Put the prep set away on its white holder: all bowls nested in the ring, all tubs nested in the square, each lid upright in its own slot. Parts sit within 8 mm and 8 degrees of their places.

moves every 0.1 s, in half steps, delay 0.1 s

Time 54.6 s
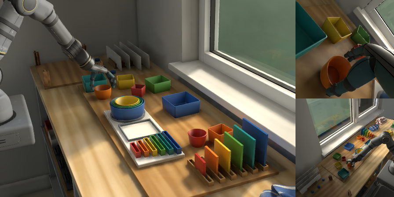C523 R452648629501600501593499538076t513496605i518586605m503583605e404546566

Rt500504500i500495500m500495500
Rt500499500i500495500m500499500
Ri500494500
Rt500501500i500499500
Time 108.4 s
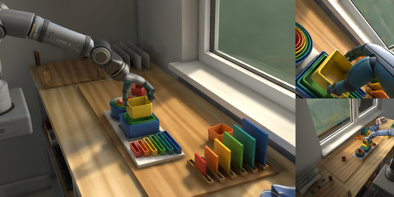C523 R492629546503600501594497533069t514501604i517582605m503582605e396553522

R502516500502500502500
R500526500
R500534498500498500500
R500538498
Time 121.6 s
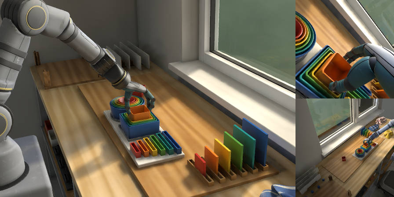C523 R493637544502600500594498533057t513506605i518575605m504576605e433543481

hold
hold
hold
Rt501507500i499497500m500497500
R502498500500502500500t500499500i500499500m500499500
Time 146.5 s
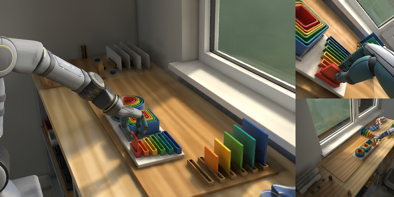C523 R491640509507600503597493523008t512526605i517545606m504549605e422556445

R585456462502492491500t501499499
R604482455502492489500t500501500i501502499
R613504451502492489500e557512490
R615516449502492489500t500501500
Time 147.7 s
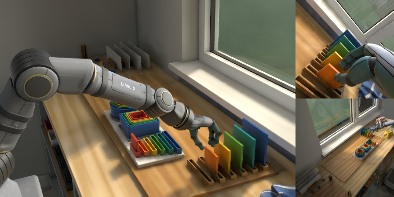C523 R543638486521597509591477535016t512525604i518553605m504554605e447566436

R504500499
hold
hold
hold
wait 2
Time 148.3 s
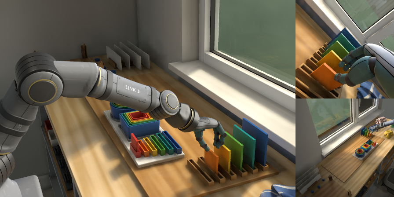C523 R545639486522597509591477535016t512525604i518553605m504554605e449567436

R498498500
hold
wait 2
R500512500500500498500
R500524502
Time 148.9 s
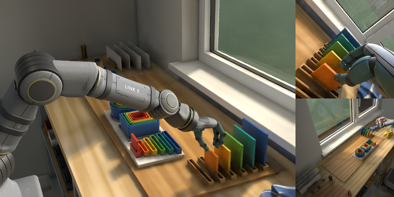C523 R544639486522597509591476535016t512525604i518553605m504554605e449567436

R501530504
R500526502
R500518500
hold
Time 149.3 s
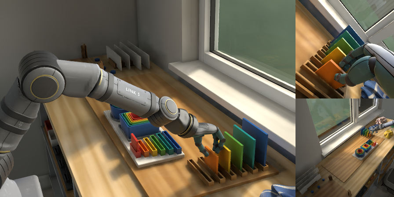C523 R544644486523597509590476535016t512525604i518553605m504554605e449567440

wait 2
Rt500503500i500497500m500498501
Rt500505500i500495500m500496501
Ri500494500m500496500
Rt500505500i500494500m500494500
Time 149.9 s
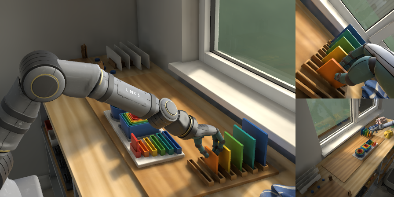C523 R544644486523597509590476535012t513527605i518551606m504552606e449567441

Rt500505500i500494500m500494500
Rt500503500i500495500m500495500
Rt500502499i500497499m500499499
Rt501507497i499495497m500498498
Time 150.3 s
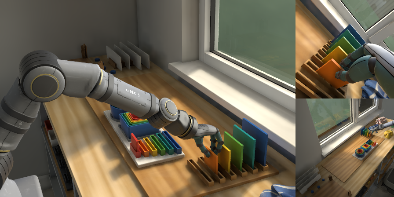C523 R544644486523597509590476535004t512530605i518547606m503547606e449567441

Rt501513495i499492496m500497498
Rt502516494i499491496m500496498
R500496500
R500482500t502514495
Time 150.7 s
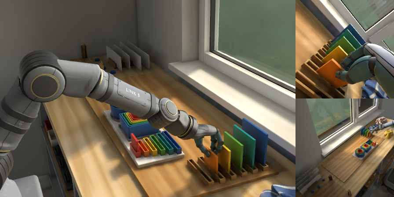C523 R544644486523597509590476535003t512531604i518546605m503547605e449567441

R498466500i499490496
R481452508
R459444520
R429454535498500502500
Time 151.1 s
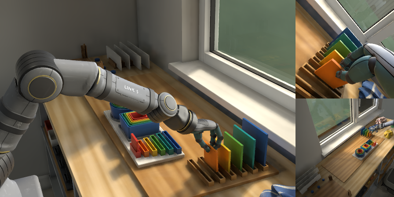C523 R543639487523597509590476535002t513531604i518546605m503547605e448566438

R407468546499500504500
R394482554499500506500
R388488555497500507500
R388492555497500507500
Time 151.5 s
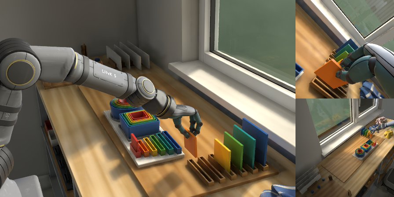C523 R528632495521597508591477535002t513531604i518546605m503547605e435559441

R390494555497500507500
R396498552497502507500
R403502548497502507500
R422508539499500506500
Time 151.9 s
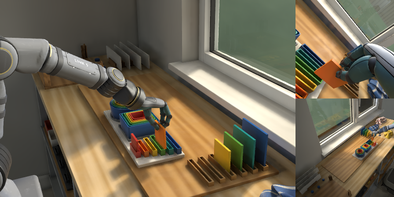C523 R507631505518598506592481535002t513531604i518546605m503547605e423556443

R444512528
R470510516
hold
R500502500
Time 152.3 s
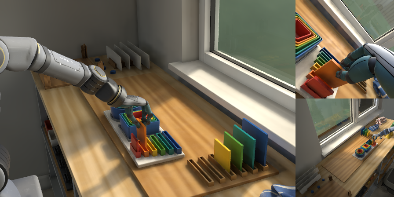C523 R495633511515599506592484535002t513531604i518546605m503547605e419555444

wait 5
R502500498
hold
hold
R506502499498506498500
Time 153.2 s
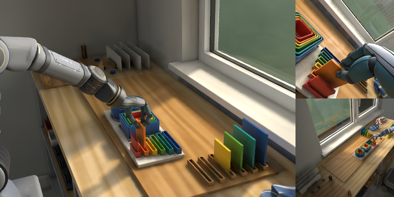C523 R495633511515599506592484535002t513531604i518546605m503547605e419555444

R508506501496510499500
R506514501
R502520502
R502524500
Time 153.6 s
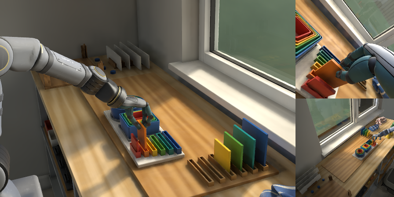C523 R496634511516599504594484532002t513531604i518546605m503547605e421555445

R502524500
R502526498
R500524498e518504501
hold
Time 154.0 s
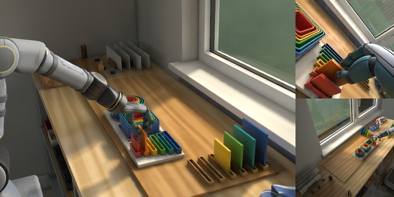C523 R496639511516599503594484531002t513531604i518546605m503547605e424556446

R502506498
hold
hold
R502500500500502500500t501510497i499493498
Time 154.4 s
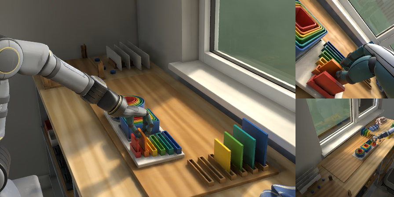C523 R496641511516599503594484531002t513531604i518545605m503547605e425556445

Rt500503499i500498499m500499499
R502500500500502500500t500499500i500501500m500501500
R502498500t500499500m500502500
R502482500t500498500i500502500m500502500
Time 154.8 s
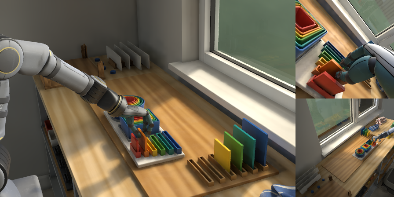C523 R496641511516599503594484530005t512530604i518547606m503548605e426557445

R504464497t500498500i500503500m500503500
R513438494502500498500t500496500i500506500m500505500
R530428488502498498500
R561444477502496498500t501498500
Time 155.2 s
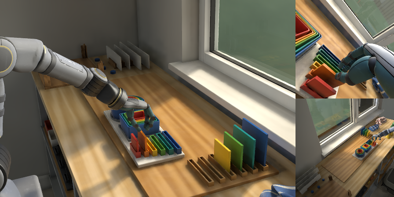C523 R497633510517599504594483530012t512527604i518551606m503552605e422556444

R587474466502496498500
R603502461504496497500
R608512458503498495500
R608516458503498495500
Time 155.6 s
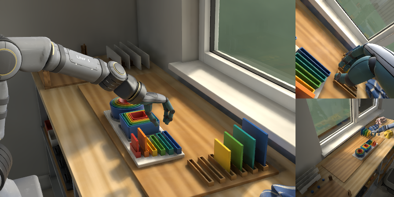C523 R513629505518598506593481533015t513526604i518553606m503553605e426556443

R608516458503496495500
R606518458503496495500
R606516458503496495500
R604516459501498496500
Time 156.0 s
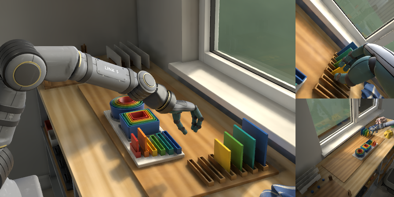C523 R533632497520598507592479534015t513525604i518553606m503553605e439561441

R599514462501498496500
R582512469501498496500
R561510477
R534506486
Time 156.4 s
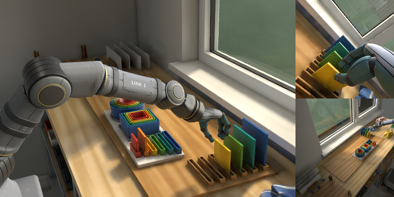C523 R550635490522597508591477536015t513525604i518553606m503553605e452569437

hold
hold
R500498500
hold
hold
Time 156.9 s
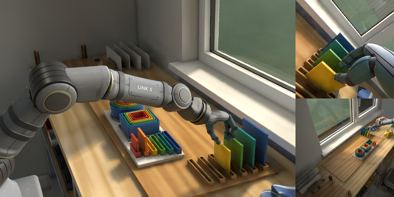C523 R553635489523597508590476536015t513525604i518553606m503553605e455572436

hold
R500498500
R498498502
Re503502493
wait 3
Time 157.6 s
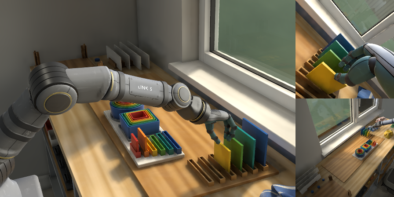C523 R553635489522597508590476535015t513525604i518553606m503553605e455572435

hold
R500510500502498500500
R500522500
R500530500
R498530500
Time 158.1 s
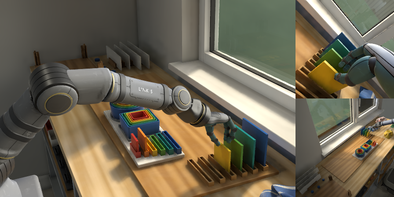C523 R553638489523597509590476536015t513525604i518553606m503553605e456573435

hold
R500508498
hold
hold
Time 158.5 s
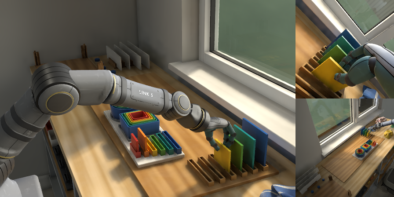C523 R552641490523597509590476536015t513525604i518553606m503553605e456573436

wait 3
Rt500505500i500494500m500495500
hold
Rt500505500i500494500m500495500
Rt500505500i500493500m500495500
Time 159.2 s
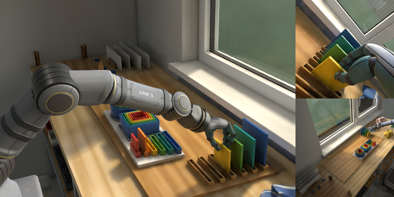C523 R552641489523597509590476536009t513528605i518550606m503550605e456573436

Rt500505500i500493499m500495500
R500500500t500499500i499498499m500495500
Rt500506498i499495498m500499499
Rt501512496i499492497m501499498
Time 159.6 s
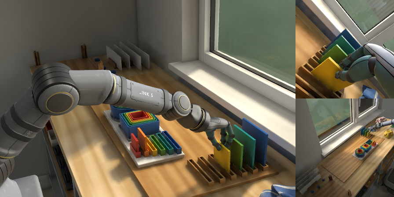C523 R552641489523597509590475536004t513529605i518546606m503546606e456573436

Rt502517494i499490496m501498498
Rt502515494m501496498
R500490500i499489496m500495498
R500474500t501514495
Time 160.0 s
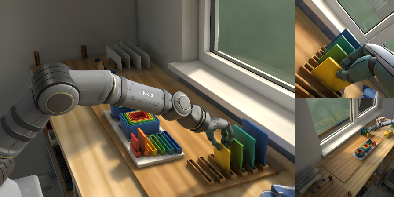C523 R552641489523597509590476536002t513531604i518546606m504547605e456573436

R489456504
R468444514
R440448527498500502500
R412462540499502504500
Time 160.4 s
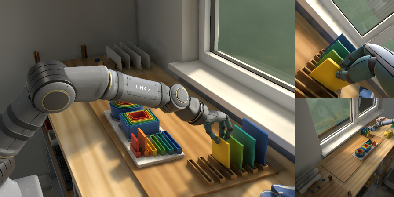C523 R550635490523597509590475536002t512531604i519545606m503547605e453570435

R393478550497502507500
R385486551497502507500
R385490551497502507500
R386492553497502507500
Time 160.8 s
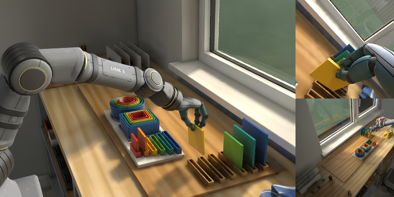C523 R532629499520598508591478535002t512531605i519545606m503547605e440562440

R388494553498502509500
R391498550t503515495
R408504541499500506500
R428510531499500504500
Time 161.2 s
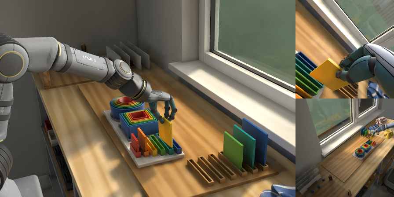C523 R511628509516598506592482534002t512531605i519545606m503547605e428557443

R457512518
R479508510
hold
hold
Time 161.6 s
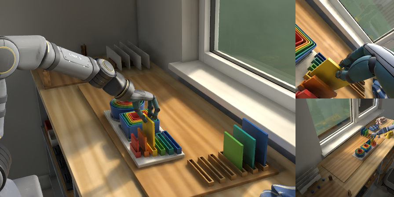C523 R501630513515599506593484534002t513531605i519545606m503547605e424556444

hold
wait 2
R504500497
hold
hold
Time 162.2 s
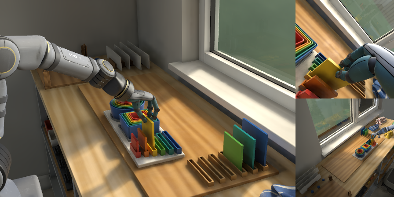C523 R501630513515599506593484534002t513531605i519545606m503547605e424556444

hold
R504502497500508500500
R506506497502514500500
R506514499502512500500
R504520499
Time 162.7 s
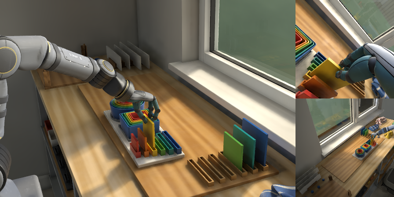C523 R501630513515599506594484530002t513531605i519545606m503547605e425556445

R502524500500502500500
R500526498
R500524498
R500522500
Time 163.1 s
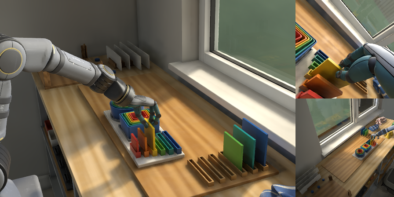C523 R502635513515599505595484528002t513531605i519545606m503547605e427557446

R502514500
hold
Rt504515495
hold
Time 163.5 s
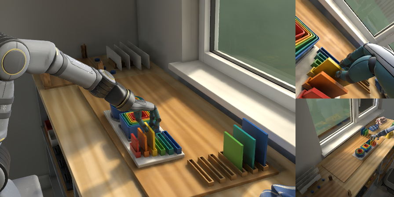C523 R502638513515599506595484528002t513531605i519545606m503547605e428557446

hold
R500500498500502500500t502508498i499495498m500498499
Rt499500500i500499500m500499500
Rt500499500i500501500m500501500
R502498500t500499500i500502500m500502500
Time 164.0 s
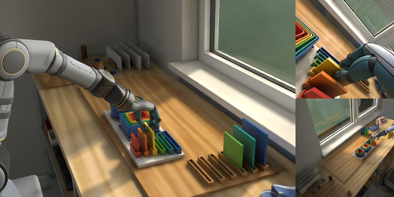C523 R502637513515599505595484527004t513530605i519545606m503547605e428557446

R502484500t500498500i500502500m500503500
R506464499t500498500i500503500m500503500
R517438493502500500500t500495499i500508499m500505500
R534426488502498498500t500497499i499506499
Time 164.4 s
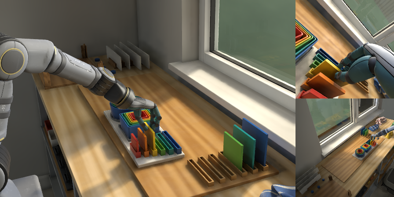C523 R502635513515599505595484527008t513528605i519548606m503550605e427557446

R563444476501496496500
R590476469501494496500e541512489
R607504462501494496500e565522488
R611514461501496496500
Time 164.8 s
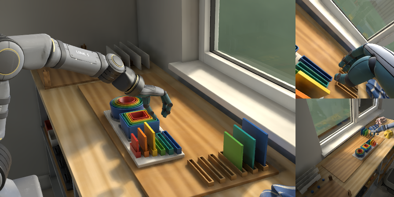C523 R512625510517598506594482529016t513525604i518553605m503553605e428557444

R611516461501496496500
R611518461501494496500
R611520459501494496500
R611518459501494494500
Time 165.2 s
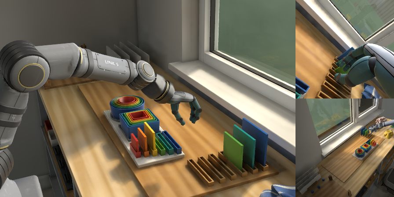C523 R532628503519598507593480532016t513525604i518554605m503554605e442563441

R607518462501496494500
R601516465501496494500
R584514470
R563510478
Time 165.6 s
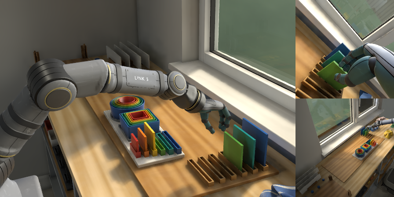C523 R552631495521597508591477535016t513525604i518554605m503554605e456573438

R534506488
R515502495
hold
hold
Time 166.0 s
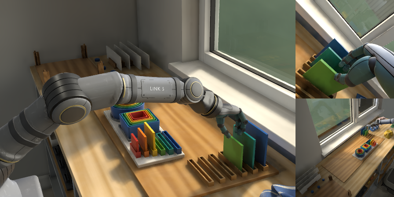C523 R561633492522597509591476535016t513525604i518554605m503554605e461579437

hold
hold
hold
R498498500
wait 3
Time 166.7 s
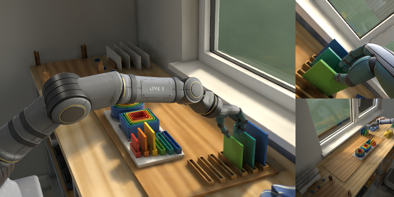C523 R560633492522597509590476535016t513525604i518554605m503554605e461579437

R500510500
R500522500502498500500
R500530500
R500528500
hold
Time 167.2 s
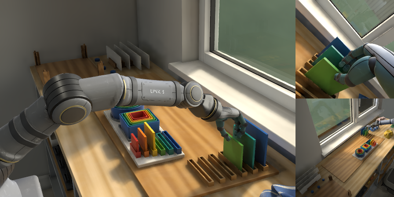C523 R560636493522597509590476536016t513525604i518554605m503554605e462579437

R500506502
hold
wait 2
Rt500504500i500495500m500494500
hold
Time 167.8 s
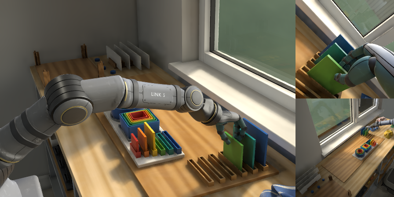C523 R560638493522597510590476536016t513525604i518554605m503554605e462580437

Rt500504500i500495500
Rt500504501i500494500m500494500
Rt500503500i500495500m500494500
Rt500504500i500494500m500494500
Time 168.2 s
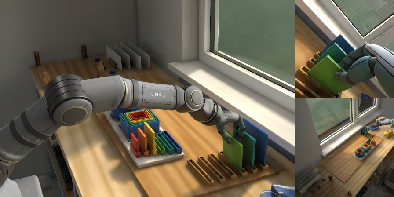C523 R560638493522597510590476536006t513529604i518548606m503548606e462580437

Rt500504499i500498499m500498499
Rt501510496i499495497m500498497
Rt501515494i499492495m501496496
hold
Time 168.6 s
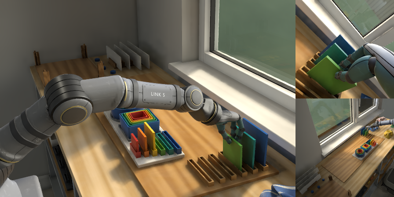C523 R560638493522597510590476536004t513529605i518545606m503545606e462580437

R500490498t501515495i499491496m501494498
R500474498t501514496
R489456504
R464446515498500500500
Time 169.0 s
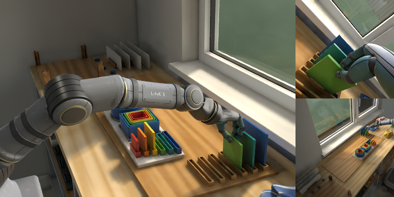C523 R560636493522597509590476536002t513531604i517546605m504546606e462579437

R434448528498502502500e456450502
R408462539499502504500
R390478544497502507500
R383488548
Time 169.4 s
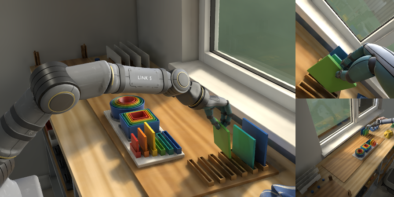C523 R550628497522597509591477535002t513531605i517546605m504545606e454571438

R379490549497502507500
R379492549497502507500
R383494548498502509500
R389498547497500507500
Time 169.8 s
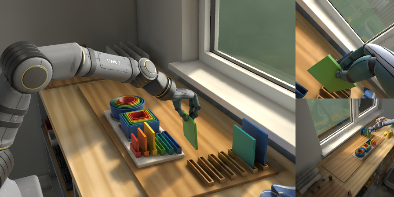C523 R528625506519598507592480535002t513531605i517546605m504545606e440562442

R404504540497500507500
R426512530
R453514519
hold
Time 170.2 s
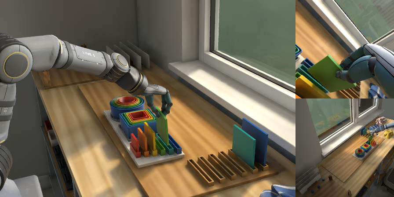C523 R509626514515599505592484535002t513531605i517546605m504545606e430558444

hold
hold
hold
hold
hold
